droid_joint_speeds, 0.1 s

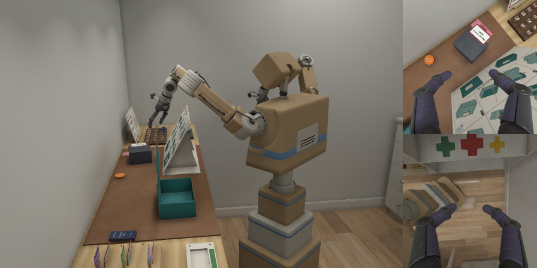R joints 147 39 -113 129 -61 31 -130, 332 -196 188, 18 19 -97, 71 -70 -1, 50, tips 0 -34 146, 0 33 147. L joints 144 34 -133 83 -70 18 -120, 529 393 240, 45 13 -88, 30 -96 1, 73, tips 0 45 146, 0 -44 146. Torso joints 462. Base. Camera -821 1330 693, 70 -65 -30, -69 -73 -3

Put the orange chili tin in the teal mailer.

[0.00, 0.00, 0.00, 0.00, 0.00, 0.00, 0.00, 0.60, 0.000, 0.000, 0.000, 0.000, 0.000, 0.000, -0.27, 0.22, -0.16, -0.01, 0.07, -0.45, 0.30, 0.42, 0.000, 0.000, 0.000, 0.000, 0.000, 0.000, 0.000, 0.000, 0.000, 0.00]
